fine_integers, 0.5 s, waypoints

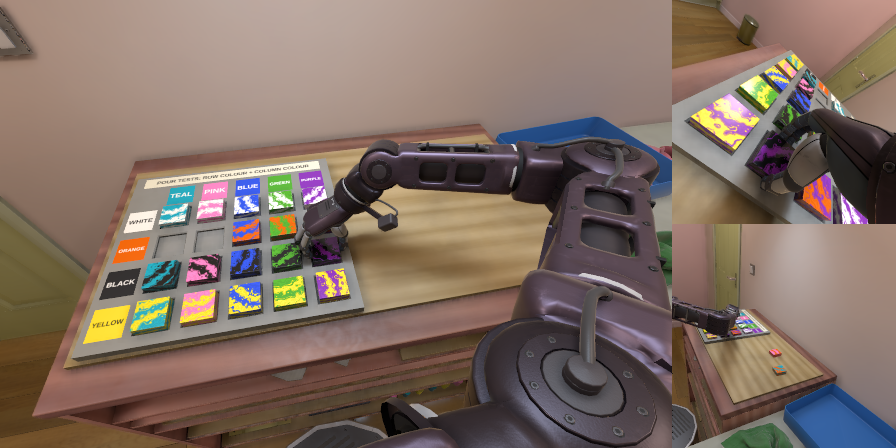R 410 -193 920, 0 0 -100, 36 93 0, 49, tips 13 5 105, 20 67 105, 5 67 105, -9 36 47, -18 36 42. Base. Head -31 50. Camera 116 -43 1377, 56 -34 -76, -52 -86 0
40958,-19252,91958,-5750,-30877,-72,4901,1316,533,10478,2018,6708,10542,510,6680,10519,-861,3583,4653,-1844,3564,4227,0,0,0,-5449,8640

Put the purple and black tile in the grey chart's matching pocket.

41020,-19479,93731,-5886,-30909,-34,6632,1210,146,10488,2022,7752,10559,510,8036,10499,-851,3312,5209,-1758,3355,4856,-5,-5,1,-5439,8638
